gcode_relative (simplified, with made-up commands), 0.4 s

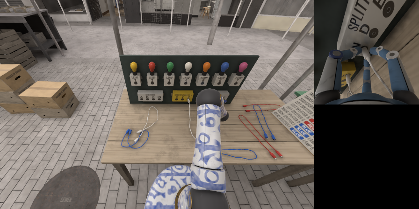R 712 -241 100, 91 0 -41, -41 1 -91, 24, tips 0 -22 145, 15 9 146, -18 11 146. Base. Head 0 46. Camera 21 151 775, 70 0 -72, 0 -100 0

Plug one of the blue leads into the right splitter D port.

G91 G1 X-5.3 Y0.3 Z4.5 A0.0 B0.0 C0.0 S34.2
M100 (thumb) 0.0 1.9 0.2
M100 (index) -0.3 0.1 -0.2
